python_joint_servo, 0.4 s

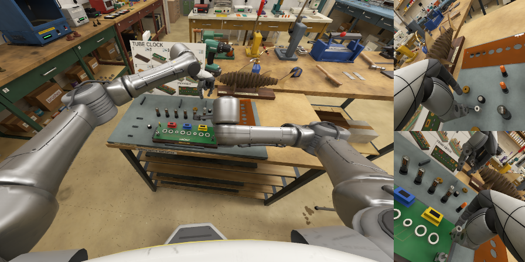R joints 50 43 -63 134 26 -108 94, 550 -120 78, 3 -1 -100, 98 -19 3, 2, tips 17 39 134, 17 64 135, 7 49 68, -11 46 61. L joints 76 24 -61 79 74 -61 3, 726 -93 125, 0 0 -100, -45 89 0, 12, tips 15 -31 135, 17 -71 135, 7 -47 80, -11 -43 71. Torso joints 719. Base. Head -4 50. Camera 134 -6 553, 64 -5 -77, -7 -100 0
right.servo_j([0.876, 0.745, -1.100, 2.341, 0.451, -1.890, 1.639])
right.gripper.move(0.002)
right.move_thumb(0.017, 0.039, 0.134)
right.move_index(0.017, 0.064, 0.135)
right.move_middle(0.007, 0.049, 0.068)
right.move_ring(-0.011, 0.046, 0.061)
left.servo_j([1.326, 0.416, -1.061, 1.378, 1.299, -1.056, 0.061])
left.gripper.move(0.012)
left.move_thumb(0.015, -0.031, 0.135)
left.move_index(0.017, -0.071, 0.135)
left.move_middle(0.007, -0.047, 0.080)
left.move_ring(-0.011, -0.043, 0.071)
torso.move(0.719)
base.move(0.000, 0.000, 0.000)
head.move(-0.071, 0.868)

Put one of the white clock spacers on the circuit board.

right.servo_j([0.861, 0.742, -1.115, 2.328, 0.426, -1.871, 1.637])
right.gripper.move(0.000)
right.move_thumb(0.018, 0.045, 0.132)
right.move_index(0.018, 0.057, 0.133)
right.move_middle(0.007, 0.049, 0.069)
left.move_thumb(0.016, -0.030, 0.135)
